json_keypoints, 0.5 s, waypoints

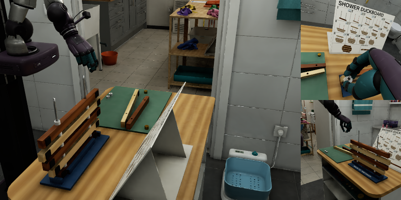R 463 -124 271, 11 18 -98, 84 -55 0, 9, tips 15 34 124, 23 57 125, 6 59 125, -10 43 56, -22 42 51. Base. Camera 1011 -1160 689, -26 86 -44, 96 28 0
{"arm": {"points": [449.3, -145.9, 388.0, 451.1, -116.1, 270.9, 475.0, -131.9, 270.7], "thumb": [15.2, 34.2, 123.9], "index": [23.1, 56.7, 125.4], "middle": [6.0, 59.1, 125.3], "ring": [-10.4, 42.6, 55.9], "little": [-21.8, 41.7, 51.3]}, "base": [0.0, 0.0, 0.000]}

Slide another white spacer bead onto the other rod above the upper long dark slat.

{"arm": {"points": [465.1, -266.4, 437.8, 473.9, -235.9, 321.6, 490.4, -247.2, 321.6], "thumb": [16.2, 46.7, 120.1], "index": [21.9, 50.4, 123.3], "middle": [5.6, 53.0, 123.0], "ring": [-10.7, 42.9, 55.5], "little": [-21.4, 41.7, 51.3]}, "base": [0.0, 0.1, 0.000]}
